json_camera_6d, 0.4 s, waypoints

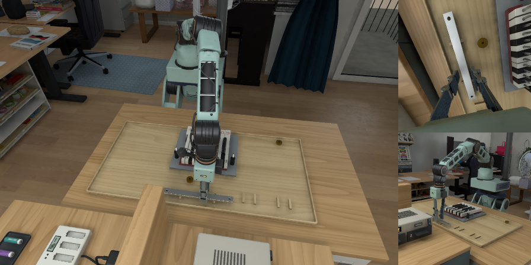R 19 206 864, -1 73 68, 15 -67 73, 34. Base. Camera 779, 0 -74 -68
{"arm": {"position": [0.019, 0.206, 0.864], "rotation": [-0.988, -0.112, 0.108, 0.155, -0.669, 0.727], "gripper": 0.034}, "base": [0.000, 0.000, 0.000]}

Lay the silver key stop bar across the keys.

{"arm": {"position": [0.019, 0.212, 0.868], "rotation": [-0.988, -0.112, 0.107, 0.155, -0.668, 0.728], "gripper": 0.034}, "base": [0.000, 0.000, 0.000]}
